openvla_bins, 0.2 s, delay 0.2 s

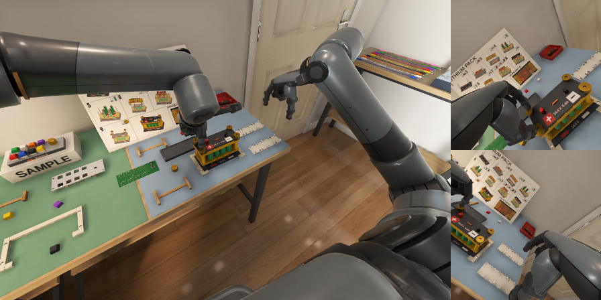R 168 -136 580, -1 68 73, -53 -62 57, 53, tips 17 -1 124, 28 93 126, 6 44 75, -13 40 67. L -85 -34 560, 0 69 73, 43 66 -62, 17, tips 17 -23 123, 26 -69 125, 6 -44 75, -13 -40 66. Base. Camera 505, 0 -69 -73

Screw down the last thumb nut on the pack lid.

128 128 128 128 128 128 140 128 128 128 128 128 128 128 128 128 128 128 128 125 125 131 128 110 108 46 128 128 128 128 128 128 128 128 128 128 128 128 128 128 128
